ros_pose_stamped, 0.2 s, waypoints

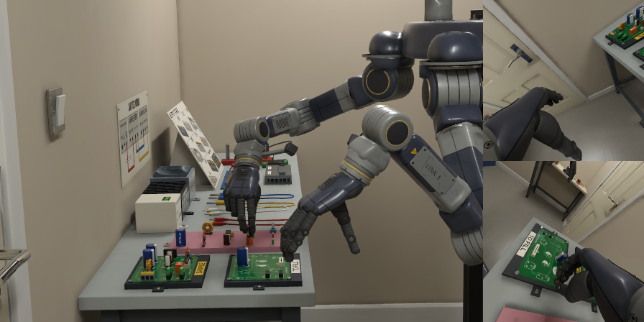R 461 -58 880, 0 2 -100, 36 93 2, 8, tips 15 35 124, 24 58 125, 6 58 125, -10 43 56, -22 42 51. L 402 430 956, 0 0 -100, -100 0 0, 96, tips 15 12 123, 21 -106 124, 4 -106 125, -13 -107 122, -28 -104 102. Base. Camera 692 1740 1339, -12 -98 -17, -99 13 -3
right_pose: {position: {x: 0.4610, y: -0.0584, z: 0.8799}, orientation: {x: -0.183, y: -0.983, z: -0.009, w: 0.001}}
right_gripper: {position: 0.0077}
right_thumb: {thumb_x: 0.0152, thumb_y: 0.0350, thumb_z: 0.1242}
right_index: {index_x: 0.0244, index_y: 0.0580, index_z: 0.1251}
right_middle: {middle_x: 0.0058, middle_y: 0.0575, middle_z: 0.1250}
right_ring: {ring_x: -0.0099, ring_y: 0.0431, ring_z: 0.0557}
right_little: {little_x: -0.0218, little_y: 0.0420, little_z: 0.0507}
left_pose: {position: {x: 0.4015, y: 0.4300, z: 0.9557}, orientation: {x: 0.707, y: -0.707, z: -0.001, w: 0.001}}
left_gripper: {position: 0.0960}
left_thumb: {thumb_x: 0.0151, thumb_y: 0.0120, thumb_z: 0.1231}
left_index: {index_x: 0.0211, index_y: -0.1057, index_z: 0.1242}
left_middle: {middle_x: 0.0040, middle_y: -0.1062, middle_z: 0.1253}
left_ring: {ring_x: -0.0125, ring_y: -0.1069, ring_z: 0.1215}
left_little: {little_x: -0.0281, little_y: -0.1044, little_z: 0.1022}
base: {forward: 0.0000, left: 0.0000, turn_left: 0.000}

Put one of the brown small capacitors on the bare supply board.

right_pose: {position: {x: 0.4548, y: -0.0273, z: 0.8799}, orientation: {x: -0.031, y: -0.999, z: -0.012, w: 0.005}}
right_gripper: {position: 0.0000}
right_thumb: {thumb_x: 0.0162, thumb_y: 0.0455, thumb_z: 0.1212}
right_index: {index_x: 0.0230, index_y: 0.0525, index_z: 0.1232}
right_middle: {middle_x: 0.0064, middle_y: 0.0529, middle_z: 0.1225}
right_ring: {ring_x: -0.0103, ring_y: 0.0427, ring_z: 0.0557}
right_little: {little_x: -0.0214, little_y: 0.0418, little_z: 0.0509}
left_pose: {position: {x: 0.4019, y: 0.4304, z: 0.9557}, orientation: {x: 0.707, y: -0.707, z: -0.001, w: 0.000}}
base: {forward: -0.0004, left: -0.0003, turn_left: 0.000}
